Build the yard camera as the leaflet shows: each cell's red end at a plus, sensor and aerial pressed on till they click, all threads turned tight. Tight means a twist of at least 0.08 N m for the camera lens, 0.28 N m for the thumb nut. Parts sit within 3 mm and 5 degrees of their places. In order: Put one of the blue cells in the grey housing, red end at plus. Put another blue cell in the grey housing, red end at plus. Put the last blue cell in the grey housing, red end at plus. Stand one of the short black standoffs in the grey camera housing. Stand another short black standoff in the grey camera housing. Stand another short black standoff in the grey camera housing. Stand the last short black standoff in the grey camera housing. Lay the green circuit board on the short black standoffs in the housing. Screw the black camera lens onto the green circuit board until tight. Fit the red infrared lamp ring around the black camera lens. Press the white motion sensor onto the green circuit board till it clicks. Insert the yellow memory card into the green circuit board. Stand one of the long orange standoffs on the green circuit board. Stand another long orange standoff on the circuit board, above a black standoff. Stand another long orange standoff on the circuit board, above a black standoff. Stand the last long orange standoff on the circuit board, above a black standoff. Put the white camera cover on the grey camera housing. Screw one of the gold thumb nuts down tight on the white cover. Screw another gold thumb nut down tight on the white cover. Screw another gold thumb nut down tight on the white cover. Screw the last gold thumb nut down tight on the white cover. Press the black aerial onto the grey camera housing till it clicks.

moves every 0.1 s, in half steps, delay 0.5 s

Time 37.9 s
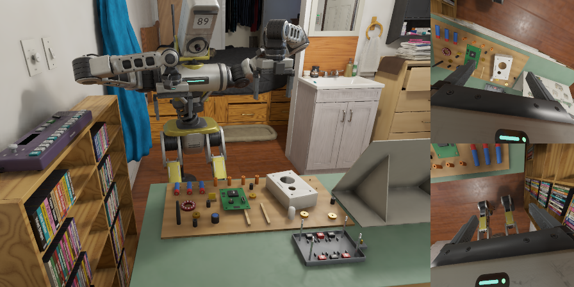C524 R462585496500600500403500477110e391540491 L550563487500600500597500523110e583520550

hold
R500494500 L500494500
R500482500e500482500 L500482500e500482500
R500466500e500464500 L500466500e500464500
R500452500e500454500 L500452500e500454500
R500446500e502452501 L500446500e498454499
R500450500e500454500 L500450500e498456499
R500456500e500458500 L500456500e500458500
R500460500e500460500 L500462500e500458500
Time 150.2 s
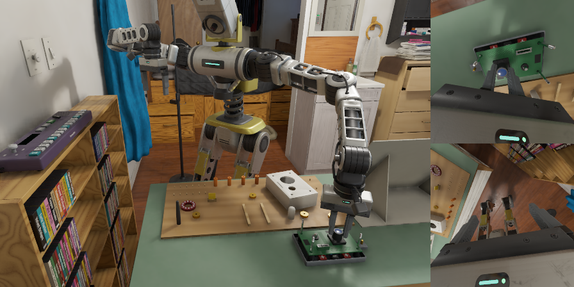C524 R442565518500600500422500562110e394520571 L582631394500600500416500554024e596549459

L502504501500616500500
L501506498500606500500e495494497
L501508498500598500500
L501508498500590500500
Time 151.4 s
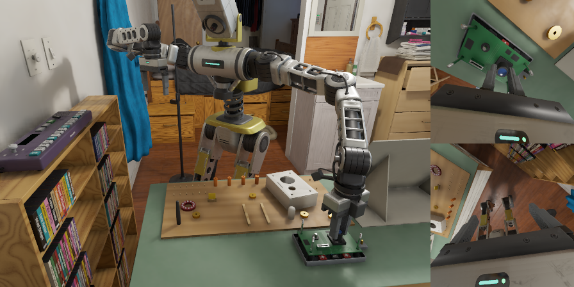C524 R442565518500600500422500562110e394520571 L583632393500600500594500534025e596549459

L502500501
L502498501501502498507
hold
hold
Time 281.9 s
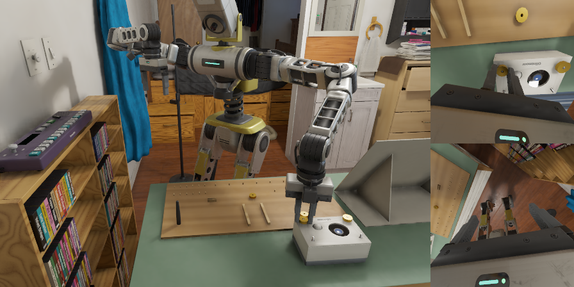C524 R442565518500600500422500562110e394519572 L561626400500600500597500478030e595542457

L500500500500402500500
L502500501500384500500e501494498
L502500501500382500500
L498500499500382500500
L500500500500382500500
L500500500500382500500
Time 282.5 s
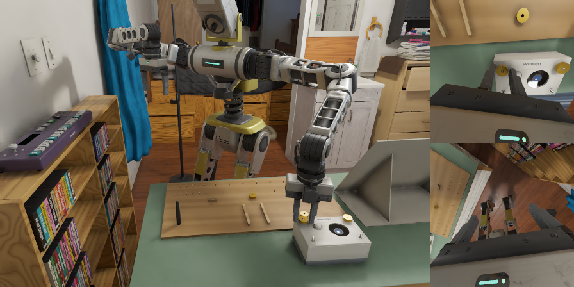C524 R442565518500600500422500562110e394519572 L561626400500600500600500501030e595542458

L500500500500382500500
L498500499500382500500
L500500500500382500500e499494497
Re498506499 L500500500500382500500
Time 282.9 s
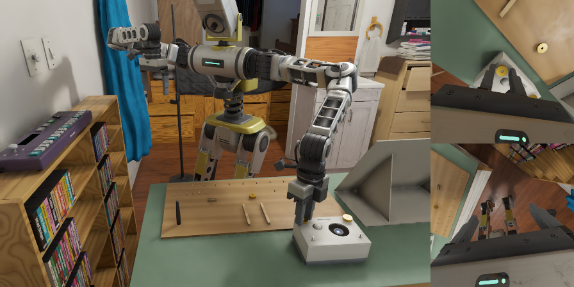C524 R442565518500600500422500562110e394519572 L561626400500600500563500577030e595542457

L500500500498382499500
L500500500500382500500
L500500500500382500500
L502500501500382500500e499494497
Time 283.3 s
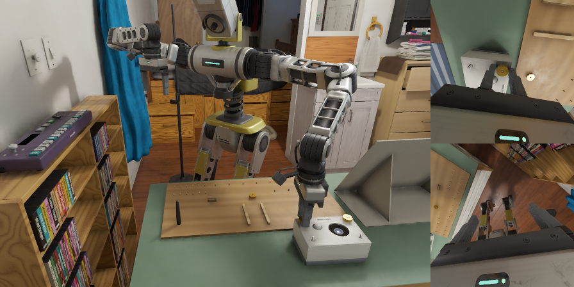C524 R442565518500600500422500562110e394519572 L561626400500600500492500600030e595542457

L500500500500382500500
L497500501500382500500
L499502502500382500500
L500500500500382500500
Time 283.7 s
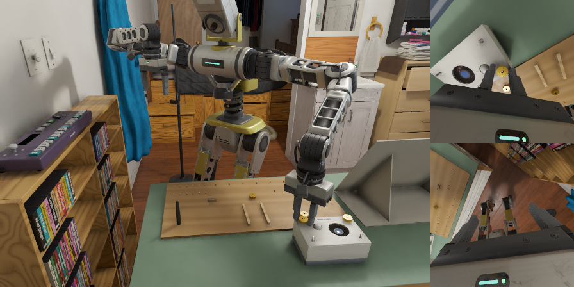C524 R442565518500600500422500562110e394520571 L561626400500600500413500549030e595542457

L500498500500382500500
L500500500501382498500
Re502500501 L500500500500382500500e497494498
L500500500500382500500
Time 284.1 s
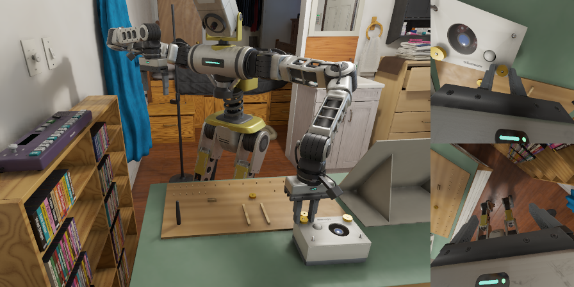C524 R442565518500600500422500562110e394519571 L561626401500600500407500464030e594541457

L500498500500386500500
L500500500500406500500
L500500500500432500500
L500500500500460500500
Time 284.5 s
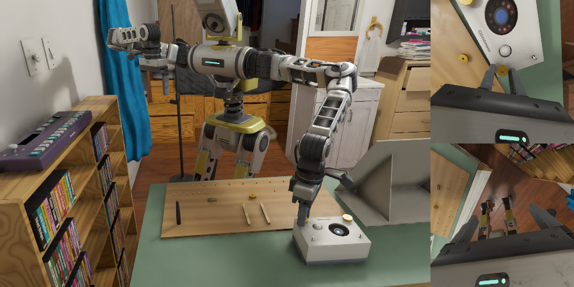C524 R442565518500600500422500562110e394519571 L561626401500600500468500405030e594541457

L500500500500482500492
L500500500500494500500
hold
L500500500500500500497
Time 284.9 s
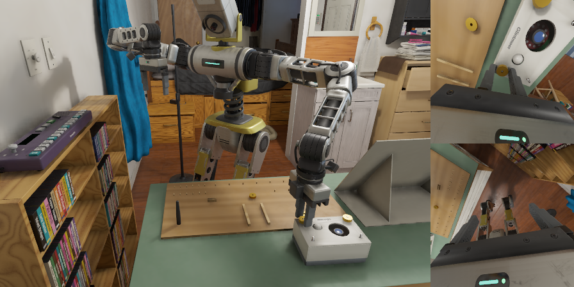C524 R442565518500600500422500562110e394519571 L561626400500600500541500409030e594541457

L500500500500508500500
L500500500500548500500
L500500500500592500496
L500500500500614500508
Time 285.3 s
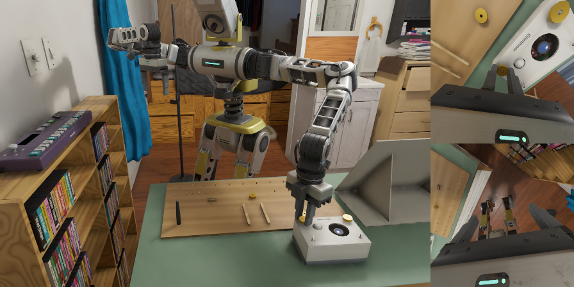C524 R442565518500600500422500562110e394519571 L561626400500600500553500415023e594541457

L500500500500618500500e499496497
L500500500500618500500
L500500500500618500500
L500500500500618500500
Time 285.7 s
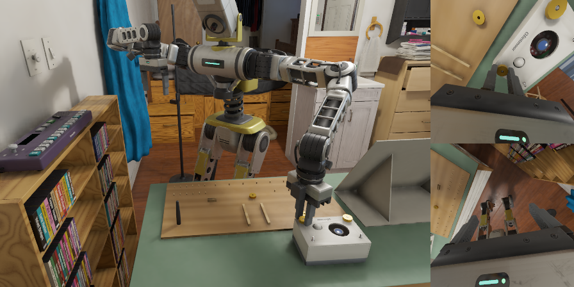C524 R442565518500600500422500562110e394519571 L561626400500600500532500405023e595541457

L500500500500618500500
L500500500500618500500
L500500500500618500500
L500500500500618500500e499496497
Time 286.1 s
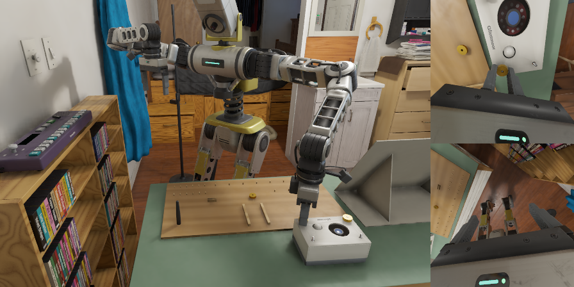C524 R442565518500600500422500562110e394519571 L561626401500600500448500415023e594541457

L500500500500618500500
L500500500500618500500
L500500500500618500500
L500500500500618500500
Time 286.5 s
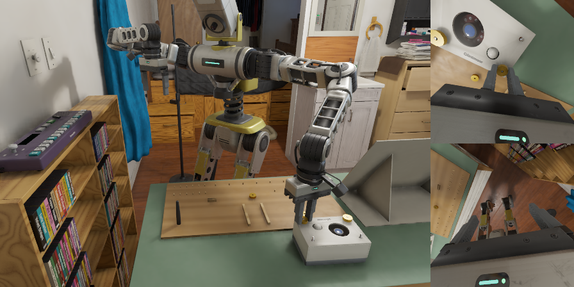C524 R442565518500600500422500562110e394519571 L561626401500600500401500485023e595542457

L500500500500618500500
L500500500500618500500
Re502500501 L500500500500618500500e497496498
L500500500500618500500
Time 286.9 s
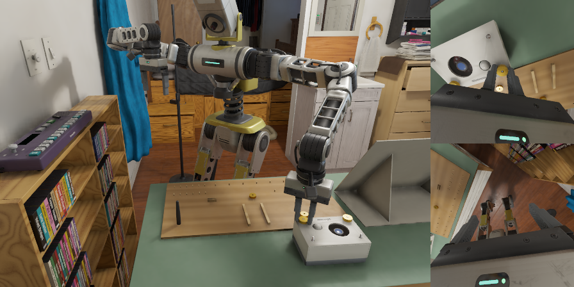C524 R442565518500600500422500562110e394519571 L561626401500600500425500566023e595542457

L500500500500620500500
L500500500500620500500
L500500500500618500500
L500500500500618500500
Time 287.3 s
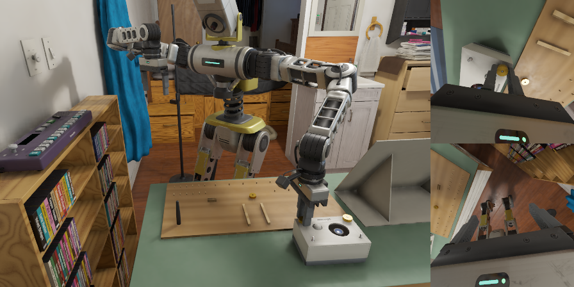C524 R442565518500600500422500562110e394519572 L561626401500600500503500600023e595542457

L500500500500614500500
L500500500500594500500e499496497
L500500500501568498500
L500500500501540498500
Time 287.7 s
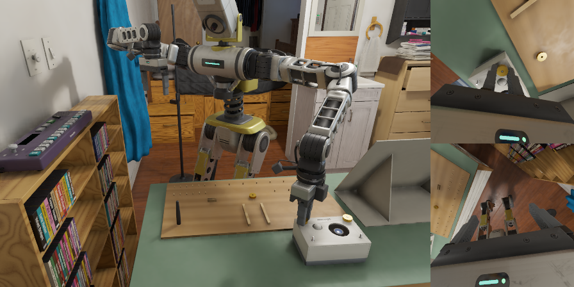C524 R442565518500600500422500562110e394519572 L561626400500600500572500570023e595542457

L500500500500520500510
L500500500500508500507
hold
hold
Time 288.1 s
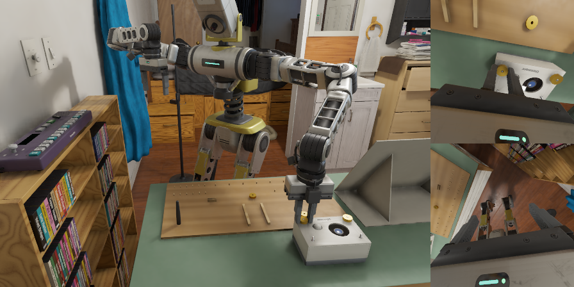C524 R442565518500600500422500562110e394519572 L561626400500600500600500491023e595542457

hold
hold
L500500500500450500500
L500500500500402500500
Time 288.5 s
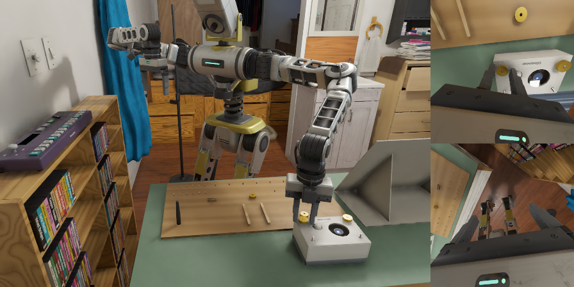C524 R442565518500600500422500562110e394519572 L561626400500600500597500477030e595542457

L500500500500384500500
L500500500500382500500
L502500501500382500500e501496498
L502500501500382500500
L498500499500382500500
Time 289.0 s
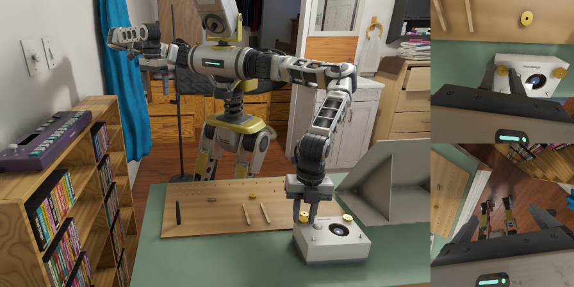C524 R442565518500600500422500562110e394519572 L561626400500600500599500512030e595542457

L500502500500382500500
L500500500498382499500
L500500500498382499500
L500500500500382500500e499494497
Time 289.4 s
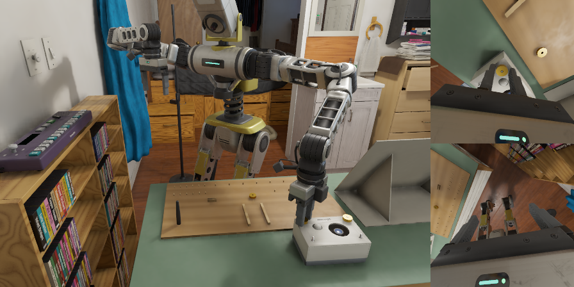C524 R442565518500600500422500562110e394519572 L561626401500600500555500584030e595542457

Re499508497 L500500500500382500500
L498498499500382500500
L499500502500382500500
L500500500500382500500e499496497
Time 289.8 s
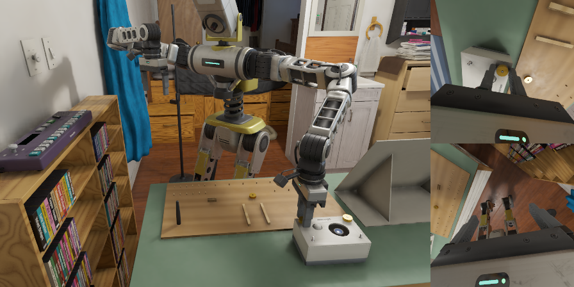C524 R442565518500600500422500562110e394519572 L561626400500600500471500596030e595542457

L500500500500382500500
L500500500500382500500
L502500501500382500500
L500500500500382500500e501494498
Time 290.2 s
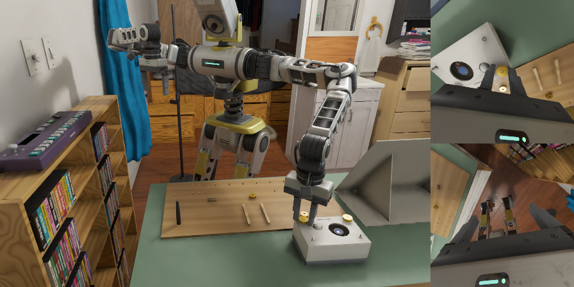C524 R442565518500600500422500562110e394520571 L561626400500600500413500549030e594542457

L500500500500382500500
L498500499500382500500
L500500500501382498500
L500500500501382498500
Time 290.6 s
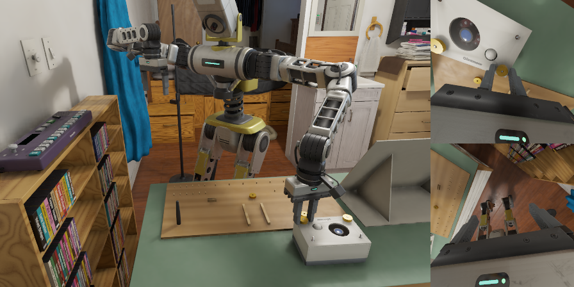C524 R442565518500600500422500562110e394520571 L561626401500600500411500454030e595542457

L500500500500386500500
L500500500500408500500
L500500500500432500500e499494497
L500500500500460500500
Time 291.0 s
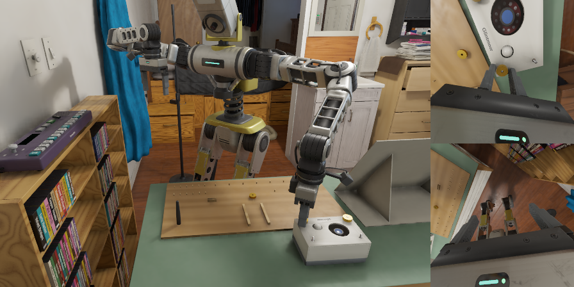C524 R442565518500600500422500562110e394519571 L561626401500600500478500402030e594541457

L500500500500480500492
hold
hold
hold
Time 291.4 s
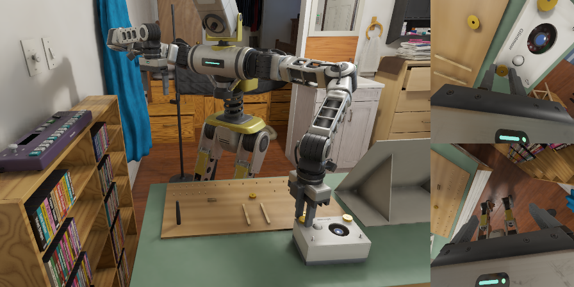C524 R442565518500600500422500562110e394519571 L561626401500600500545500411030e594541457

L500500500500508500500
L500500500500548500500
L500500500500592500500
L500500500500614500500
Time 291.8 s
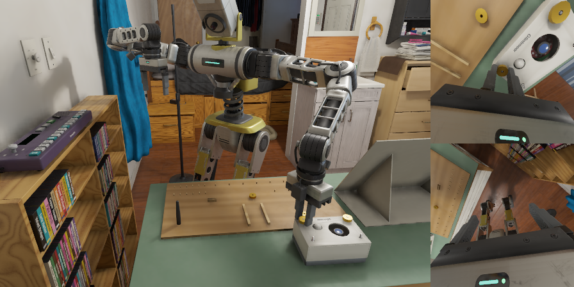C524 R442565518500600500422500562110e394519571 L561626401500600500553500415023e594541457

L500500500500618500500
L500500500500618500500
L500500500500618500500
Re502500501 L500500500500618500500e498496499
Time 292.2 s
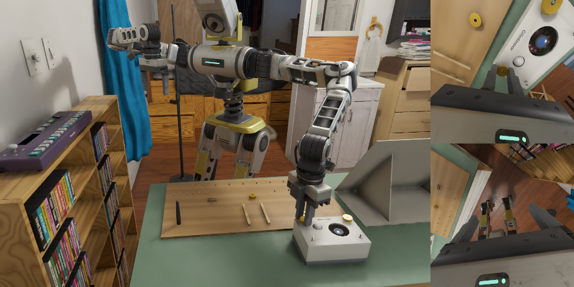C524 R442565518500600500422500562110e394519571 L561626401500600500521500402023e594541457

L500500500500618500500
L500500500500618500500
L500500500500618500500
L500500500500618500500
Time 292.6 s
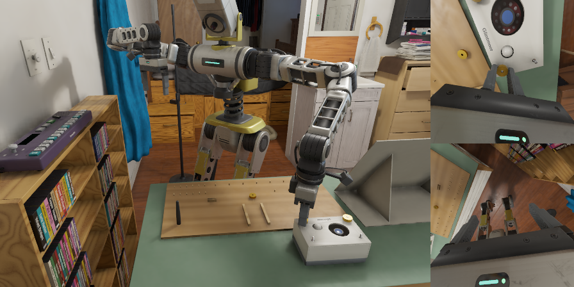C524 R442565518500600500422500562110e394519571 L561626401500600500439500421023e594542457

L500500500500618500500
L500500500500618500500e501496498
L500500500500618500500
L500500500500618500500
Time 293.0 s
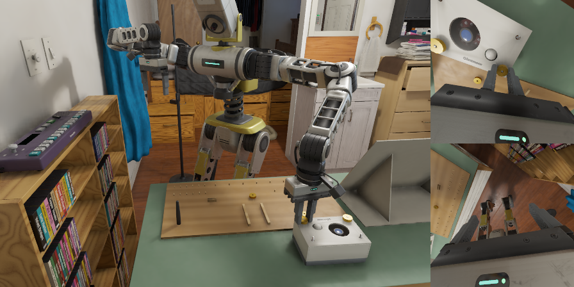C524 R442565518500600500422500562110e394519571 L561626401500600500401500485023e594541457

L500500500500618500500
L500500500500620500500
L500500500500620500500
L500500500500618500500e499496497
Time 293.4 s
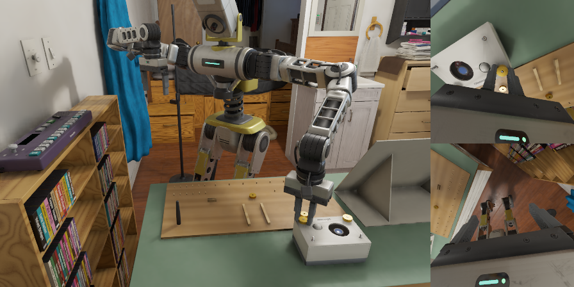C524 R442565518500600500422500562110e394519571 L561626401500600500433500574023e594541457

L500500500500618500500
L500500500500618500500
L500500500501618498500
L500500500501618498500
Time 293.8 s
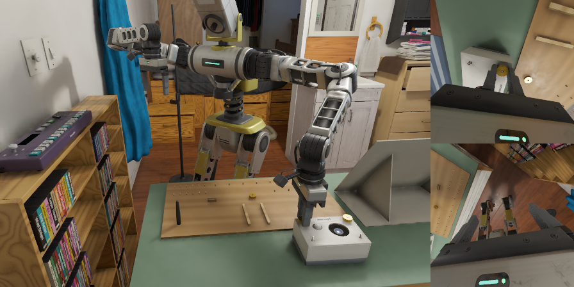C524 R442565518500600500422500562110e394519571 L561626401500600500514500599023e595542458

L500500500500614500500
L500500500502594501500
L500500500500568500500
L500500500500540500500
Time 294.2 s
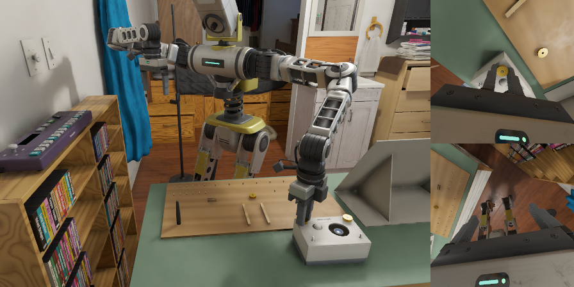C524 R442565518500600500422500562110e394519571 L561626401500600500585500553023e595542457

L500500500500520500507
hold
hold
hold
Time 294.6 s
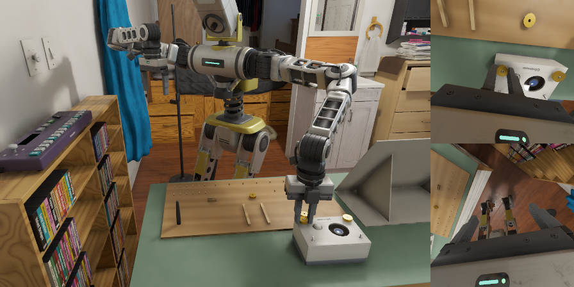C524 R442565518500600500422500562110e394519571 L561626401500600500599500486023e595543458

L500500500500450500500e499494497
L500500500500400500500
L500500500500382500500
L500500500500380500500
